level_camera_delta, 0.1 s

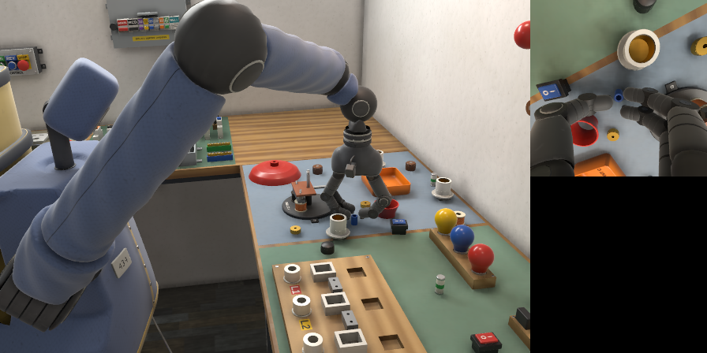R 182 551 1016, 0 100 -1, -92 0 39, 12, tips 0 -20 159, 15 16 161, -15 14 159. Base. Camera 571, -2 40 92, 100 4 0

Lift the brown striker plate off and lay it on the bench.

R500478500500500500511t500497500i500506500m500508501 B500500500
